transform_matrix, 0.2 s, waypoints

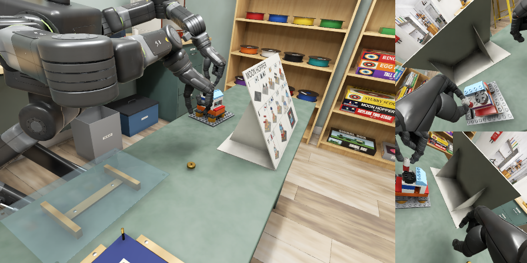R 497 -100 883, 0 0 -100, 99 14 0, 17, tips 15 25 125, 15 70 125, 6 43 74, -10 40 66, -22 40 59. L 548 149 900, 0 0 -100, -93 37 0, 4, tips 16 -32 124, 16 -58 126, 6 -45 63, -10 -42 56, -22 -42 51. Base. Camera 492 -760 1173, 1 87 -49, 100 3 8
right matrix: -0.141 0.990 0.001 0.497 0.990 0.141 0.003 -0.100 0.003 0.001 -1.000 0.883; gripper: 0.017; thumb: 0.015 0.025 0.125; index: 0.015 0.070 0.125; middle: 0.006 0.043 0.074; ring: -0.010 0.040 0.066; little: -0.022 0.040 0.059
left matrix: -0.374 -0.927 0.000 0.548 -0.927 0.374 -0.001 0.149 0.001 0.000 -1.000 0.900; gripper: 0.004; thumb: 0.016 -0.032 0.124; index: 0.016 -0.058 0.126; middle: 0.006 -0.045 0.063; ring: -0.010 -0.042 0.056; little: -0.022 -0.042 0.051
base: 0.000 0.000 0.000

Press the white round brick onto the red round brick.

right index: 0.015 0.069 0.125; middle: 0.006 0.043 0.073; ring: -0.010 0.040 0.065; little: -0.021 0.040 0.059
left matrix: -0.374 -0.927 -0.001 0.548 -0.927 0.374 -0.001 0.150 0.001 0.001 -1.000 0.898; gripper: 0.000; thumb: 0.017 -0.043 0.121; index: 0.017 -0.047 0.122
